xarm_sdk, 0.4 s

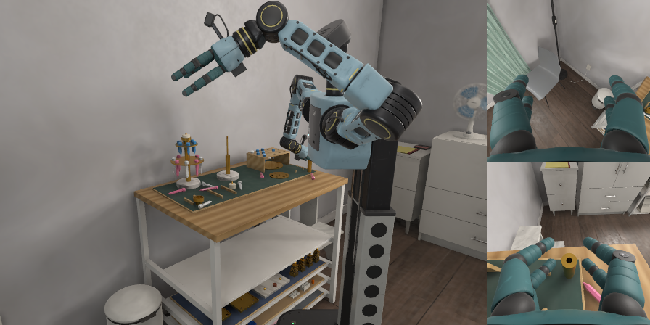R -7 -667 93, -65 -56 -50, -65 76 1, 40, tips 19 -28 131, 19 28 131, -19 29 131, -19 -28 131. L 484 428 567, 84 0 -54, 0 -100 0, 112, tips 19 66 131, 19 -66 131, -19 -66 131, -19 66 131. Base. Camera 357 1202 606, 1 -96 -28, -100 -1 0
right.set_servo_cartesian([-6.6, -667.1, 93.2, 179.4, -59.7, -138.6])
right.set_gripper_position(307)
right.move_thumb(18.6, -28.1, 130.9)
right.move_index(18.6, 28.5, 131.1)
right.move_middle(-18.6, 28.5, 130.5)
right.move_ring(-18.6, -28.3, 130.7)
left.set_servo_cartesian([483.9, 427.8, 566.7, 179.8, -57.0, 0.1])
left.set_gripper_position(850)
left.move_thumb(18.6, 66.1, 131.0)
left.move_index(18.6, -66.1, 131.0)
left.move_middle(-18.6, -66.1, 131.0)
left.move_ring(-18.6, 66.1, 131.0)
base.move(0.0, 0.0, 0.0)

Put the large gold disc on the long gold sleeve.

right.set_servo_cartesian([45.6, -648.1, 103.0, 173.8, -50.7, -122.2])
right.set_gripper_position(408)
right.move_thumb(18.6, -35.1, 130.9)
right.move_index(18.6, 35.5, 131.1)
right.move_middle(-18.6, 34.5, 130.5)
right.move_ring(-18.6, -35.3, 130.7)
left.set_servo_cartesian([484.0, 428.1, 566.7, 179.9, -57.0, 0.0])
base.move(0.1, 0.1, 0.0)
